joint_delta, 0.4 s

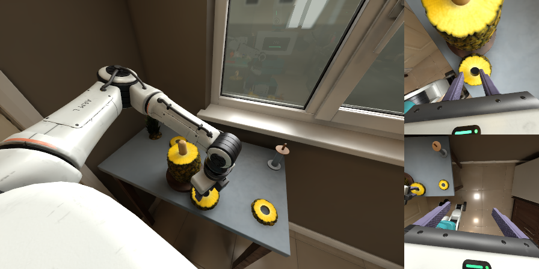R joints -21 140 47 88 -44 102 -147, 402 -282 413, 0 0 -100, 0 -100 0, 128. L joints 97 34 -111 124 84 -84 163, 347 166 53, 2 20 -98, 96 -28 -4, 48. Torso joints 395. Base. Head 33 40. Camera 142 46 524, 65 41 -64, 54 -84 0

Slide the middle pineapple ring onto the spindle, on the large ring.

L500500501498483506496540
